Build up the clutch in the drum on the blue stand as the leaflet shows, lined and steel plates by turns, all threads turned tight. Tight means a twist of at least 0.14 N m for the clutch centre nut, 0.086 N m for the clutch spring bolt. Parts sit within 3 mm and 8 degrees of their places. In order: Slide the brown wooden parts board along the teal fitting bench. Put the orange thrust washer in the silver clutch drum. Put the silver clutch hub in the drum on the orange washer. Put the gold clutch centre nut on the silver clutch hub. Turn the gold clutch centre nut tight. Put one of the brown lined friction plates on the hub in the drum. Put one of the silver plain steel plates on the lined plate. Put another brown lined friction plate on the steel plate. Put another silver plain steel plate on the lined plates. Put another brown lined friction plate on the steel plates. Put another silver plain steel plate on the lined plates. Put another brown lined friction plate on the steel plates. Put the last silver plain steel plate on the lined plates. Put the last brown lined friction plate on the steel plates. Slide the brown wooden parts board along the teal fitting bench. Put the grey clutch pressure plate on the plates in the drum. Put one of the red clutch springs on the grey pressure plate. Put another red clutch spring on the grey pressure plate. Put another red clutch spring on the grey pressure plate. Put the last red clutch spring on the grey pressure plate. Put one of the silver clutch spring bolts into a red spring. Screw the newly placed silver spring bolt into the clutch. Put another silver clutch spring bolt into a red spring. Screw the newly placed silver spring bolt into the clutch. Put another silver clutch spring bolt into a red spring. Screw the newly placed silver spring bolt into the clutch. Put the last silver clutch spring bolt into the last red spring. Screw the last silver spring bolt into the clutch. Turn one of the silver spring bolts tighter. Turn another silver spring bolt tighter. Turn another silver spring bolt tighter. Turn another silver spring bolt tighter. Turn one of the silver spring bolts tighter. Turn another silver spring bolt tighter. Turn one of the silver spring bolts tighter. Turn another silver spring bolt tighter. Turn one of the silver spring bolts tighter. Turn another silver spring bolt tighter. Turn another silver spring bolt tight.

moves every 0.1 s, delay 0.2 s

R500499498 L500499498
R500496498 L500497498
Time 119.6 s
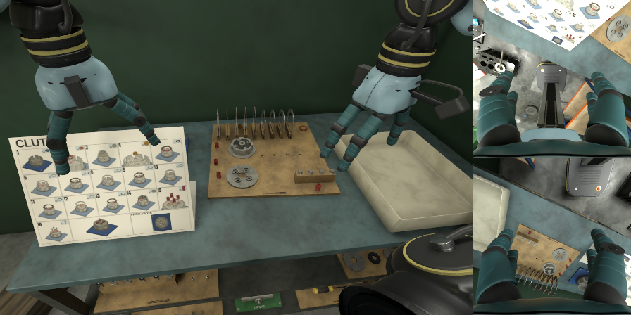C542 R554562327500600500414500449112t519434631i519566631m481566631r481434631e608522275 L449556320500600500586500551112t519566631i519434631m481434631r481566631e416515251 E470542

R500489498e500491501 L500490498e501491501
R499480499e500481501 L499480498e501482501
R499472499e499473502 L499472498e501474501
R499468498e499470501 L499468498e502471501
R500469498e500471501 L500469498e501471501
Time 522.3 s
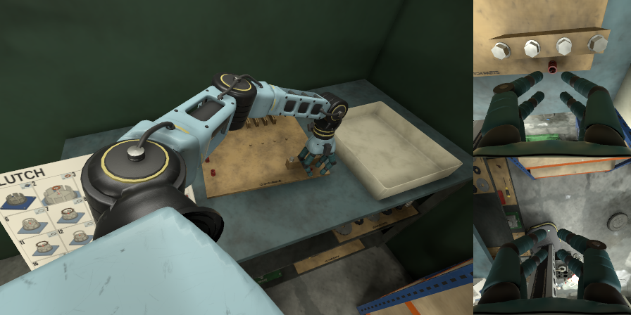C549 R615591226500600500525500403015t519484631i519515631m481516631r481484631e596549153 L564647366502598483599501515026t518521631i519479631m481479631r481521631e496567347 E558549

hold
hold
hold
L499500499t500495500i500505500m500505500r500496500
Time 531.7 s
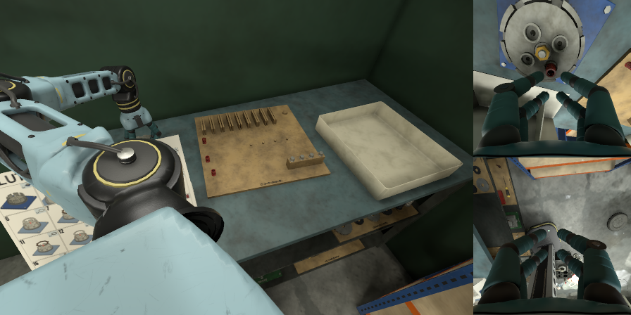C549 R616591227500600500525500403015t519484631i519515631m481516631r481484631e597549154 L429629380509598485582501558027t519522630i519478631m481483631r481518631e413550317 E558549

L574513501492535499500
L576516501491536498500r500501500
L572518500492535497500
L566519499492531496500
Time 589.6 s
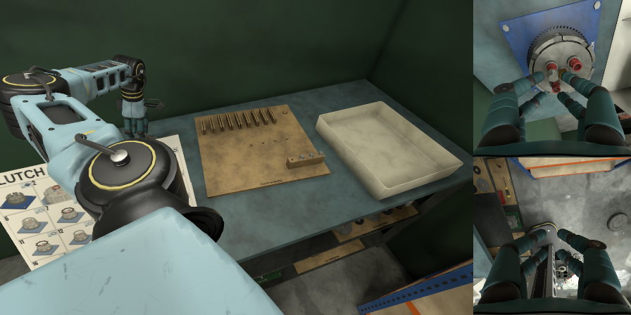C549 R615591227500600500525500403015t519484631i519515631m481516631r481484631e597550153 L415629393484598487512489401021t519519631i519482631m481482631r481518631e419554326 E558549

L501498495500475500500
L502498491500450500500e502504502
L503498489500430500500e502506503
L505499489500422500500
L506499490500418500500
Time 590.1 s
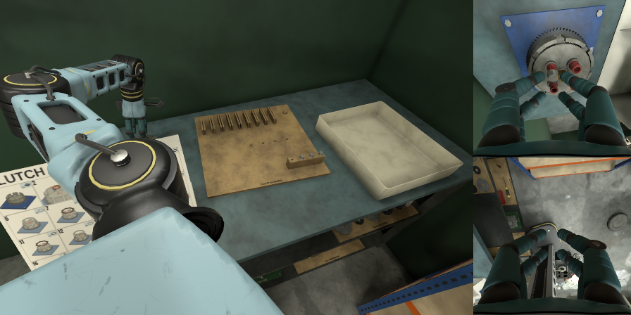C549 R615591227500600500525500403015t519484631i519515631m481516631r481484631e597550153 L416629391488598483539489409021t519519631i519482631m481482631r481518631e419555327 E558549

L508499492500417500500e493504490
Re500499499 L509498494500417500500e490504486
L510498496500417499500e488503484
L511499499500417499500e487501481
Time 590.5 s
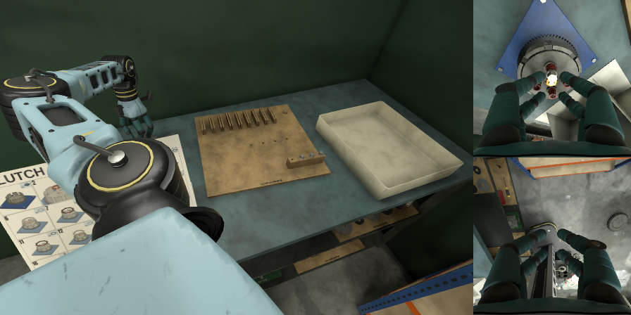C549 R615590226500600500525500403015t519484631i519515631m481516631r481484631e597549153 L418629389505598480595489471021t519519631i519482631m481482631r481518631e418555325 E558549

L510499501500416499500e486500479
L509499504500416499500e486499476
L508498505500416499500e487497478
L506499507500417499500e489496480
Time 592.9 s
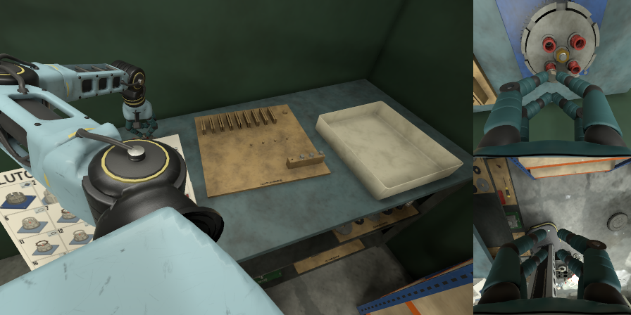C549 R616591227500600500525500403015t519484631i519515631m481516631r481484631e597549153 L420629397489598517401489496007t519512630i519488630m481494628r481505628e413546317 E558549

L507499491501583500500e493515487
L505499489501583500500e495517491
L503499488501584500500e498516497
L501499488501584500500e502516504
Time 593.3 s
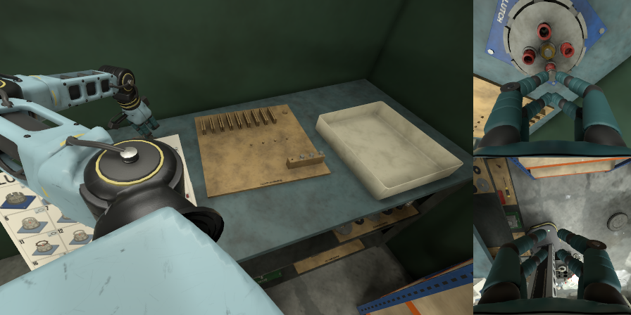C549 R616591227500600500525500403015t519484631i519515631m481516631r481484631e597549154 L423629395509598519442489581007t519512630i519488630m481495628r481505628e410550312 E558549

L499499488501584500500e505514510
L496499489501584500500e508511516
L494499489501584500500e510508519
L492499491501584500500e512506522
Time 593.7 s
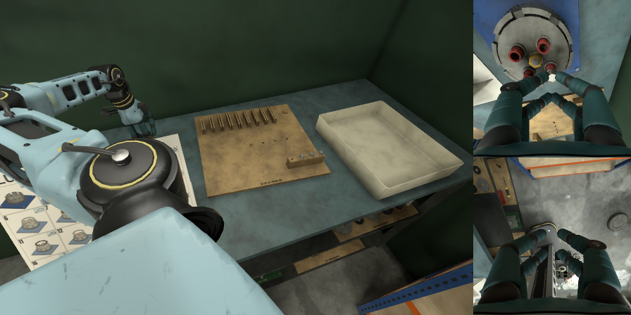C549 R616591227500600500525500403015t519484631i519515631m481516631r481484631e597549153 L424629392520598508516489598007t519512630i519489630m481495628r481505628e411555314 E558549

L491499493501584500500e513503521
L489499495500584500500e515502524
L489499497500583500500i500530482m500523485r500477485e514501521
L489499500500583500500t500480490
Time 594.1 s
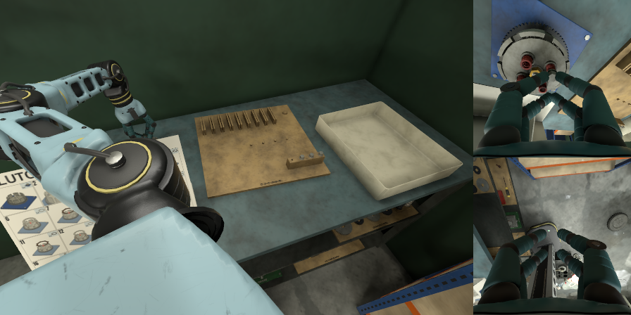C549 R615591227500600500525500403015t519484631i519515631m481516631r481484631e597549153 L422629389518598490586489549007t519512630i519489630m481495628r481505628e415556321 E558549

L489499502500583500500
L490499504500584500500
L492499506500584500500e505496506
L494499507500582500500e501498502
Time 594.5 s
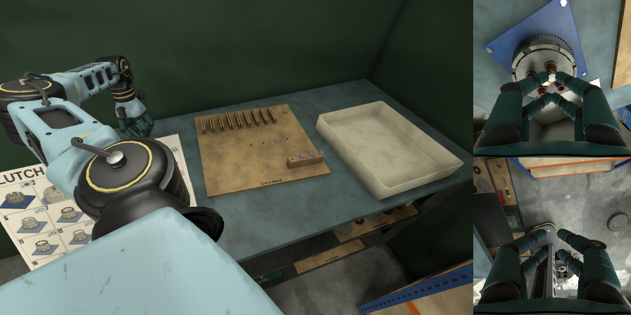C549 R615590227500600500525500403015t519484631i519515631m481516631r481484631e597549153 L418629389504598480593489464007t519512630i519489630m481495628r481505628e419555326 E558549

L496499508500577500500t500485493i500523488m500518490r500482490
L497499506500557500500t500495498i500508497m500506497r500494497
L499499503499536500500t500501500i500499500m500499500r500501500
Lt500503500i500497500m500497500r500503500
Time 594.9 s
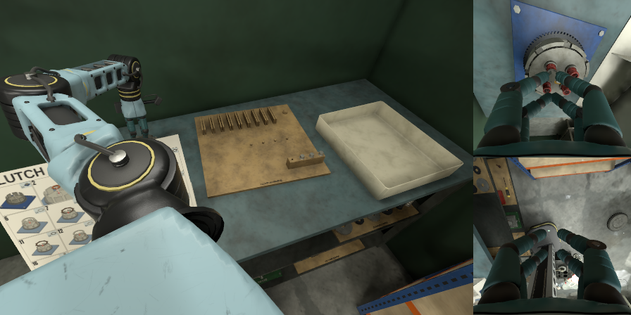C549 R615591226500600500525500403015t519484631i519515631m481516631r481484631e597549153 L416629391487598484533489406007t519512630i519488630m481494628r481505628e419554326 E558549

Lt500504500i500496500m500496500r500504500
L499500499500502500500
hold
Lm500497500r500504500
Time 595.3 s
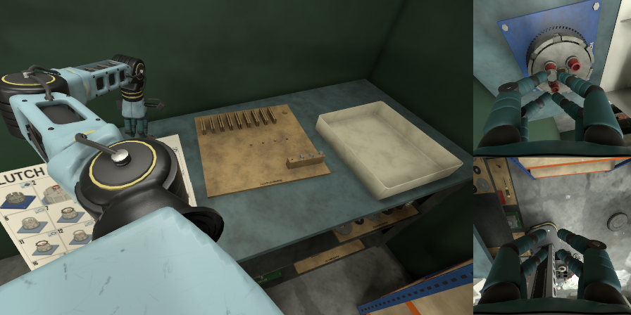C549 R615591227500600500525500403015t519484631i519515631m481516631r481484631e597549153 L416629392484598486512488401014t519515630i519485631m481491628r481508628e419554326 E558549

Lt500501500i500499500m500495501r500506501
L500499498500496500500i500498500m500494502r500507502
L501499496500475500500t500501500m500494502r500506502
L502498492500451500500t500501501e503504504
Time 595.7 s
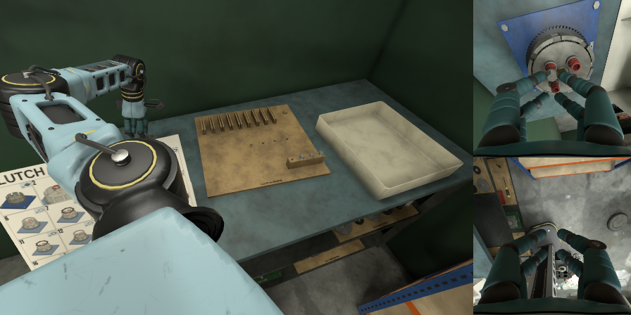C549 R615591227500600500525500403015t519484631i519515631m481516631r481484631e597549153 L416629392484598486513488402018t519517630i519483631m481486629r481514629e419554326 E558549

L503498490500432500500m500497501r500503501e502506502
L505499490500422500500m500498501e500506499
L506499491500419500500e497504495
L508499493500417500500e494505492
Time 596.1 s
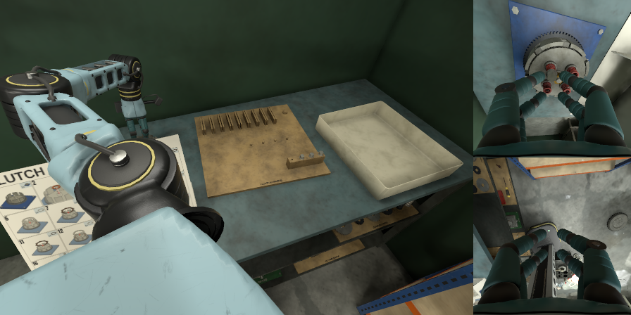C549 R615591227500600500525500403015t519484631i519515631m481516631r481484631e597549153 L417629390494598480566488425020t519518631i519482631m481482631r481518631e419555327 E558549

L509499494500417500500e490504486
L510499496500417500500e488503483
L511499499500417499500e486502479
L510499501500417499500e485501476
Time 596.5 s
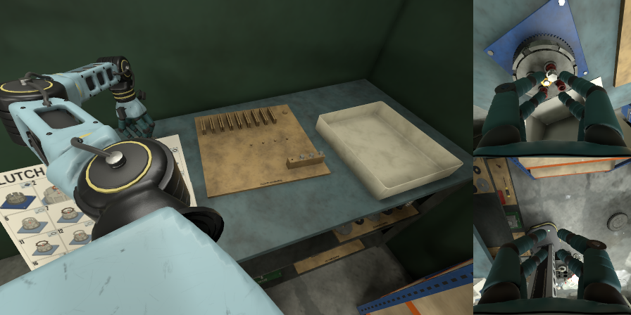C549 R615591226500600500525500403015t519484631i519515631m481516631r481484631e597549153 L420629388511598483599489503020t519518631i519482631m481482631r481518631e417556323 E558549

L509499504500416499500e486498477
L508498505500416499500e487495478
L506498507500416499500e489492480
L504499508500417499500e491492483
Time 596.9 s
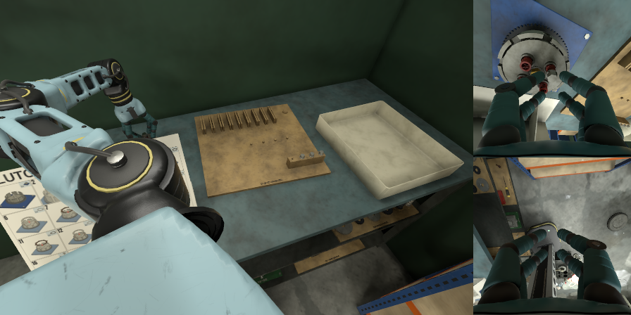C549 R616590227500600500525500403015t519484631i519515631m481516631r481484631e597549154 L423629390520598498560489579020t519518631i519482631m481482631r481518631e413556317 E558549

L502499509501417499500e492488486
L500498509501417499500e496486492
L498498509501416499500e499483497
L496499508501416499500e503483506
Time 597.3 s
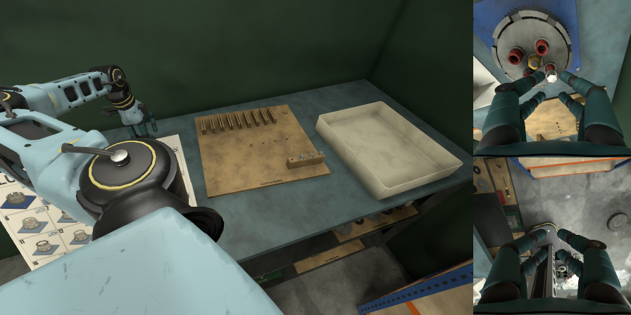C549 R616591227500600500525500403015t519484631i519515631m481516631r481484631e597549154 L424629393514598515476489597020t519518631i519482631m481482631r481518631e410552312 E558549

L494499507501416499500e506483511
L492499506501417499500e508486514
L490499504501417499500e510490518
L489499501501417500500t499494500i500504500m500505500r500496500e512492521
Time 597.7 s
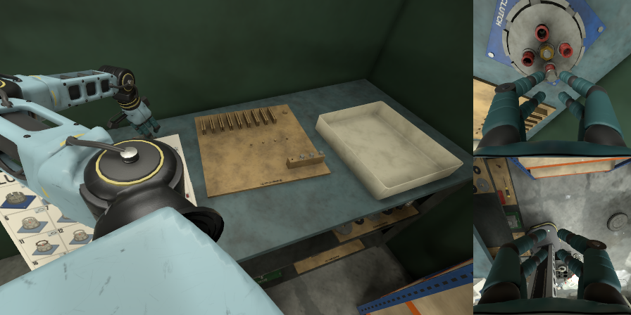C549 R616591227500600500525500403015t519484631i519515631m481516631r481484631e597549154 L422629396497598521410489542020t519518631i519482631m481482631r481518631e412547314 E558549

L489499499500416500500e513496521
L490499497500420500500m500505500r500496500e513500521
L493499497501441500500t500496500i500504500m500505500r500496500
L496499497501469501500t500499499i500499500m500504500r500496500
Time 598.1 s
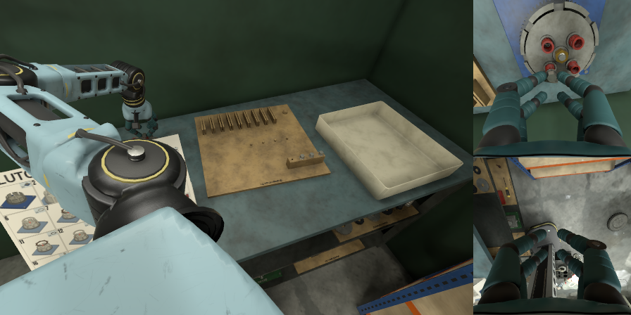C549 R616591227500600500525500403015t519484631i519515631m481516631r481484631e597549154 L418629396483598511410489457013t518514632i519484631m481486631r481515631e415545321 E558549

L501499499501509501500i500499500r500496500
L505499501500543500500t500490496i500512495m500512495r500489495
L509499501500567500500t500482492i500525488m500522487r500479488e489501482
L510499500500578500500t500477488i500532482m500528482r500473483e488502480
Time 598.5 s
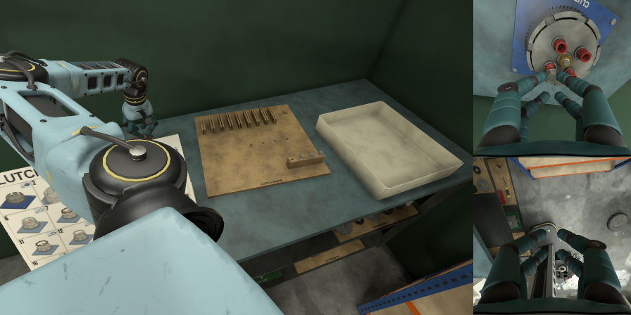C549 R615591227500600500525500403015t519484631i519515631m481516631r481484631e597549153 L418629396481598509415489448012t518513631i519485631m481491631r481510630e416545321 E558549

L511499497501582500500t500480490i500529484m500522486r500478487e487506478
L510499495501583500500i500527485m500520487r500480488e489508481
L509499493501583500500t500481491i500526486m500519488r500481489e490513482
L508499491501583500500e493515488
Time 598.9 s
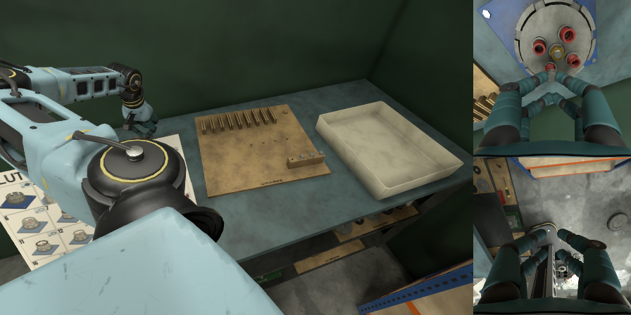C549 R616590227500600500525500403015t519484631i519515631m481516631r481484631e597549153 L422629396497598521408489539007t518511630i519488630m481495628r481506628e412546315 E558549

L506499489501583500500t500482491i500525487m500518489r500482490e494518490
L504499488501583500500e498519496
L501499487501584500500e501518502
L499499487501584500500i500524488m500517490r500483491e504514508
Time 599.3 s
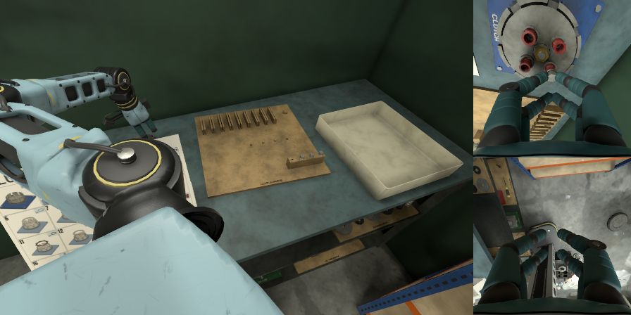C549 R616591227500600500525500403015t519484631i519515631m481516631r481484631e597549153 L424629394512598517461489592007t518511631i519488630m481495628r481506628e410551312 E558549

Re500498501 L496499488501584500500e508510516
L494499489501584500500t501482492i500523488e510509518
L492499490500584500500e513505523
L491499492500583500500e514503522
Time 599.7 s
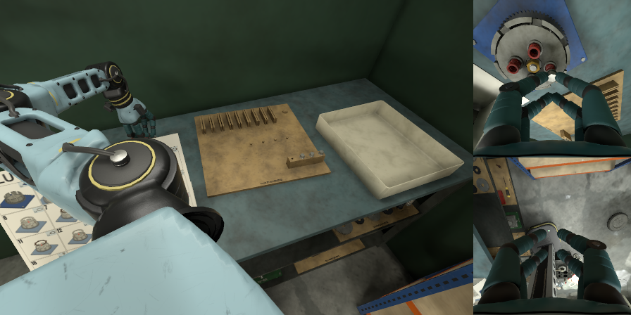C549 R615590227500600500525500403015t519484631i519515631m481516631r481484631e597549153 L423629390521598501547489587007t518511631i519488630m481495628r481506628e412555315 E558549

L489499495500583500500e515502522
L488499497500583500500t500483492i500522489m500516491r500484491
L488499500500584500500
L489499502500584500500t500484493i500521490m500515492r500485492
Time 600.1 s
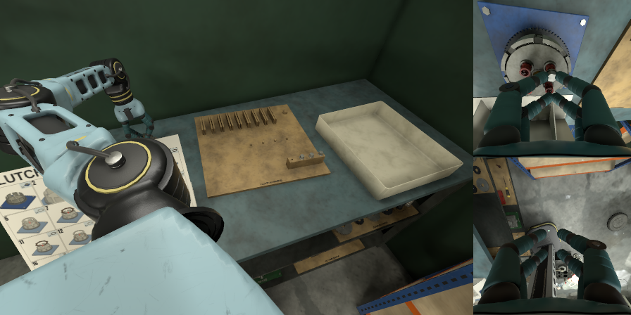C549 R615591227500600500525500403015t519484631i519515631m481516631r481484631e597549153 L420629388515598484598488518007t519511631i519488630m481495628r481506628e416556323 E558549

L490499504500584500500e508497510
L491499506500583500500r500486492
L493499508500582500500i500520490m500515492
L495500508500577500500t500488495i500515493m500511494r500489495
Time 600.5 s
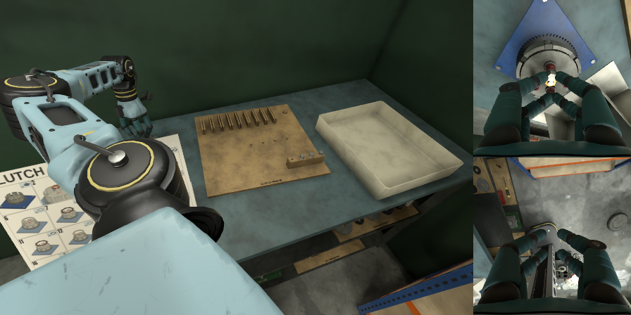C549 R615590226500600500525500403015t519484631i519515631m481516631r481484631e597549153 L417629389497598479575488435008t519511631i519487630m481495628r481506628e419555327 E558549

L497499506500557500500t500496498i500505498m500504498r500496498
L499499504500535500500t500501500i500499500m500499500r500501500
L499500501500517500500t500503500i500497500m500497500r500503500
Lt500505500i500495500m500495500r500505500
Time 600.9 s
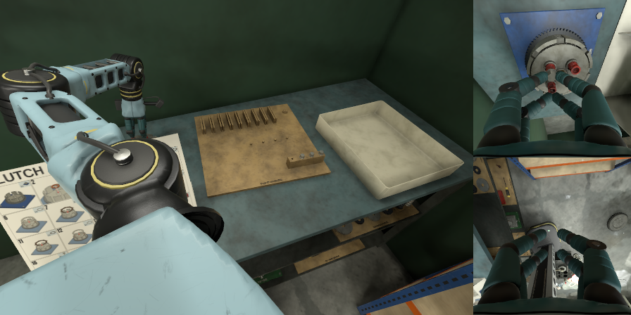C549 R615590227500600500525500403015t519484631i519515631m481516631r481484631e597549154 L416628392485598486518488402010t519512631i519486630m481494629r481507628e419553327 E558549

Lt500506500i500494500m500492501r500507501
L500499499m500491502r500508502
Re501500500 Lt500502500i500499500m500492502r500507502e499504499
hold
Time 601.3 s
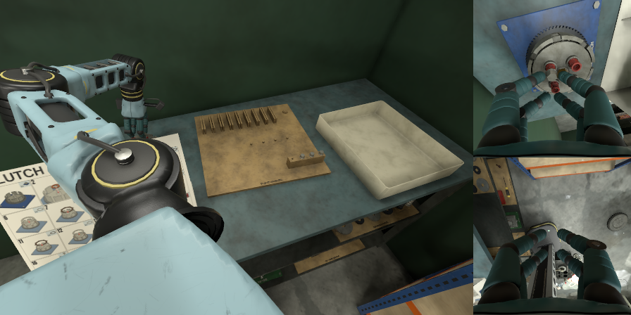C549 R615590227500600500525500403015t519484631i519515631m481516631r481484631e597549153 L416629392484598487512488401021t519518631i519481631m481487629r481513629e419552326 E558549

Lr500503501
Lm500498501
hold
hold
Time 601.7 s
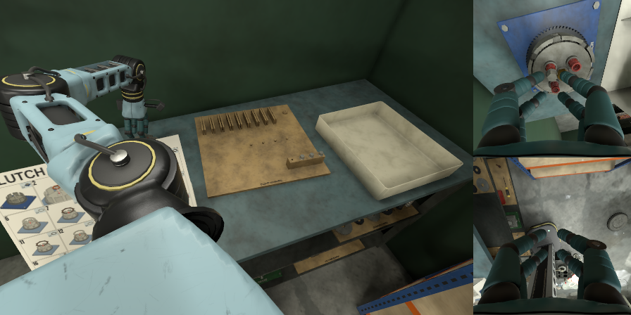C549 R615591227500600500525500403015t519484631i519515631m481516631r481484631e597550153 L416630392484598487512488401021t519519631i519481631m481483631r481518631e419554326 E558549

L500499495500475500500
L501499492500450500500
L503499490500430500500e503504504
L505499490500422500500e500507500
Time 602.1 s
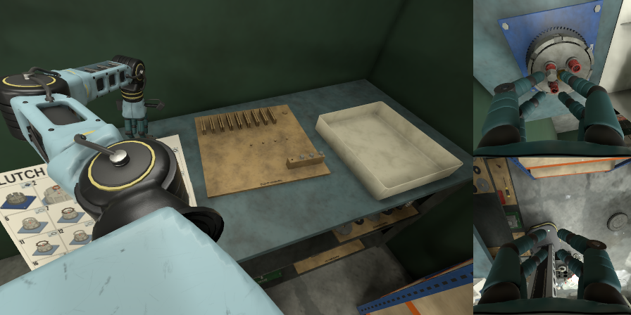C549 R615591227500600500525500403015t519484631i519515631m481516631r481484631e597550154 L416630391487598484531488405021t519519631i519481631m481481631r481518631e419554327 E558549

L507499491500419500500
L508499492500417500500
L509499494500417500500e490504486
Re500498500 L510499497500416500500e488504482
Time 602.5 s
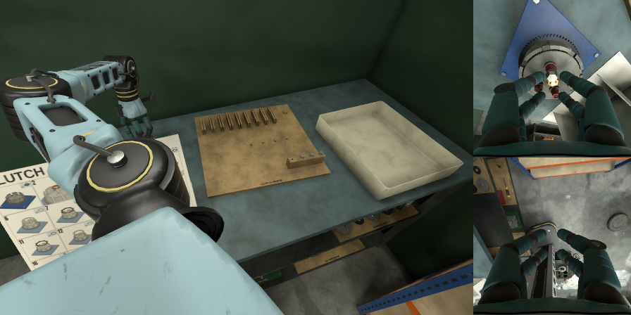C549 R615590226500600500525500403015t519484631i519515631m481516631r481484631e597549153 L418629389503598479591489460021t519519631i519481631m481481631r481518631e419555326 E558549

L510499499500417499500e486503479
L510499501500416499500e486500479
L509499503500417499500e486498477
L508498505500416499500e487496477
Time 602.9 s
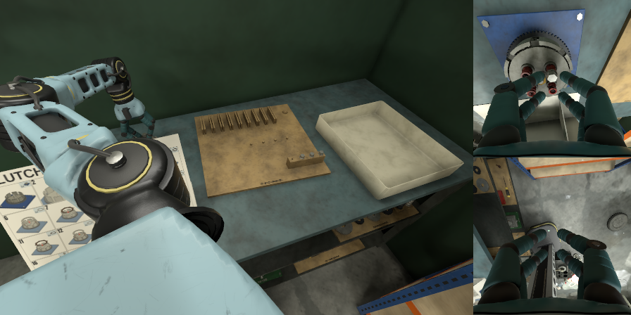C549 R616590227500600500525500403015t519484631i519515631m481516631r481484631e597549154 L422629389519598492583489555021t519519631i519481631m481481631r481518631e415556320 E558549

L506498507500416499500e489493480
L504498508500416499500e491490483
L502499509501417499500e493488487
L500499510501417499500e496486491
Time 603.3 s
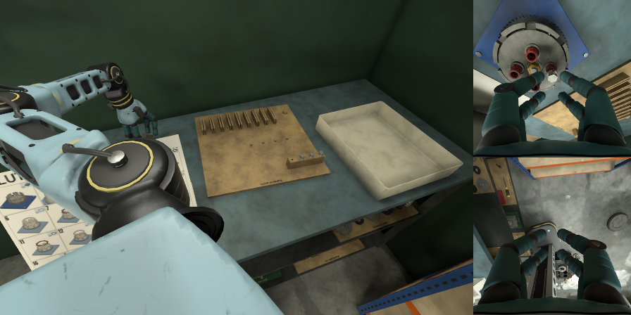C549 R616591227500600500525500403015t519484631i519515631m481516631r481484631e597549154 L424630391519598507520489597021t519519631i519481631m481481631r481518631e411555314 E558549

L498499509501417499500e499484497
L496498508501417499500e503482506
L494499507501416499500e506482511
L492499506501416499500e508486514
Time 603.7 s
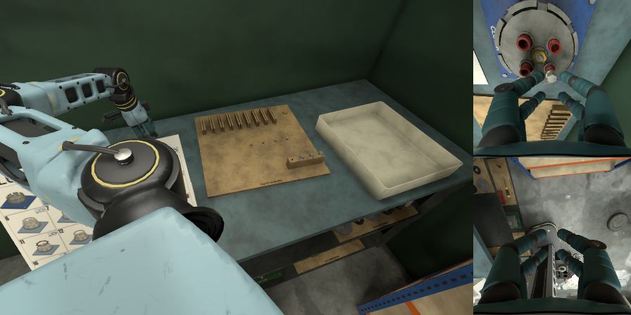C549 R616591227500600500525500403015t519484631i519515631m481516631r481484631e597549154 L423630395506598520437489577021t519519631i519481631m481481631r481518631e411550313 E558549

L491499504501416499500e510489517
L490499502501417500500t500495500i500504501m500506500r500496500e512492520
L489499499500417500500e513496521
L490499497500421500500t500495500m500506500r500496500e513498520
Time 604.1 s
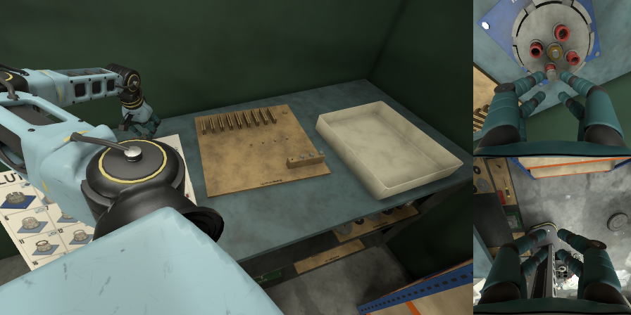C549 R616591227500600500525500403015t519484631i519515631m481516631r481484631e597549154 L420629397489598517401489499020t519518631i519482631m481482631r481518631e413546317 E558549

L492499496500441500500t500495500i500505500m500505500r500496500e510501516
L496499497501469501500t499500500i500501500r500496500e505502509
L501499499501509501500t500495498i500508497m500507497r500494498
L505499501501543500500t500487494i500521490m500519490r500482491
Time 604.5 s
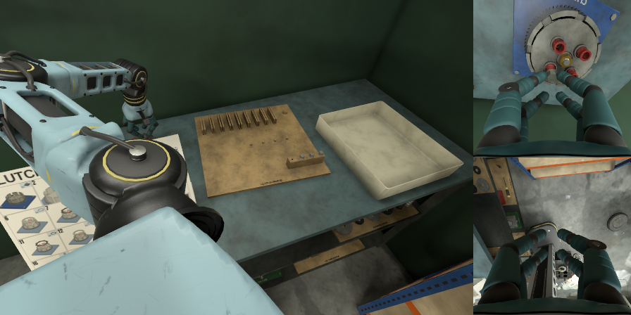C549 R615591227500600500525500403015t519484631i519515631m481516631r481484631e597549153 L417629396480598506424489437012t519513632i519485632m481489631r481513631e416545322 E558549

L508500501500566500500t500479489i500531482m500528482r500473483e489501482
L509499499500577500500t500481490i500528484m500523485r500478486
L510499497500581500500t500481491m500521487r500479488
L510499495501583500500i500528485r500479488e489508481
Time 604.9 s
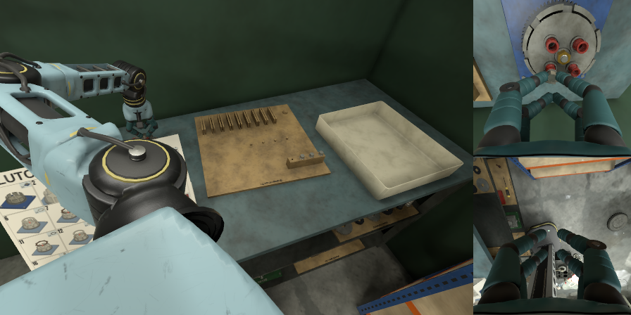C549 R615591227500600500525500403015t519484631i519515631m481516631r481484631e597549153 L419629397487598516402489485007t519511630i519488630m481496628r481506628e414546318 E558549

L509499493501583500500t500481490i500529484m500522486r500478487e490514482
L508499491501584500500e492517485
L505499489501584500500e495518491
L503499488501584500500t500481491i500527485m500521487r500479488e498516496
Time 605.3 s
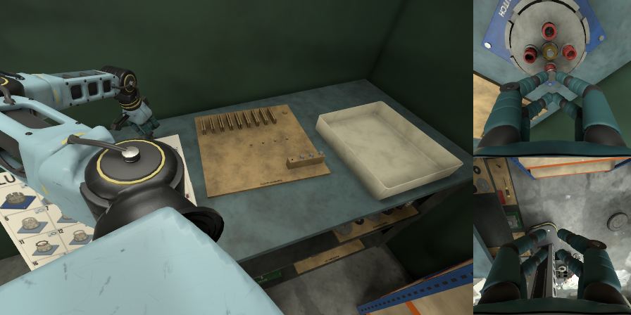C549 R616591227500600500525500403015t519484631i519515631m481516631r481484631e597549153 L423630395504598520426489566007t519511630i519488630m481496628r481506628e411549313 E558549

Re501502500 L501499488501584500500e501516503
L499499488501584500500e505514510
L496499488501584500500e507513513
L494499489501583500500e509509517
